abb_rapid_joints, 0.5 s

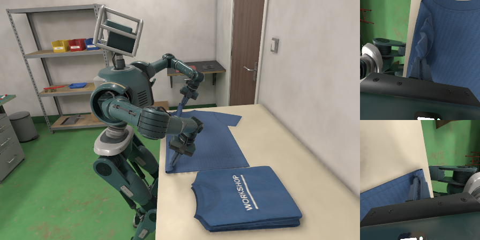R joints 100 47 -124 118 -70 80 -37, 276 -218 853, -49 -8 -87, -86 -13 50, 5. L joints 104 69 -114 119 -66 96 -35, 279 292 923, -49 -6 -87, 86 12 -50, 4. Torso joints 366. Base. Camera 424 -1023 1467, -11 89 -44, 99 10 -6
T_ROB_R: MoveAbsJ [100.1,47.3,-124.0,118.3,-70.3,80.3,-36.6], vmax, fine, tool0;
T_ROB_R: g_MoveTo 4.9;
T_ROB_L: MoveAbsJ [104.4,69.4,-114.1,119.4,-66.4,95.6,-34.7], vmax, fine, tool0;
T_ROB_L: g_MoveTo 4.2;
Set_torso [365.9];
Set_base [0.0,0.0,0.0];

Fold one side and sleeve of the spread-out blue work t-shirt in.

T_ROB_R: MoveAbsJ [94.6,41.5,-123.6,106.7,-63.9,85.0,-43.2], vmax, fine, tool0;
T_ROB_R: g_MoveTo 6.9;
T_ROB_L: MoveAbsJ [94.4,57.8,-117.6,100.2,-63.2,93.7,-45.5], vmax, fine, tool0;
T_ROB_L: g_MoveTo 6.5;
Set_base [0.1,0.0,0.0];
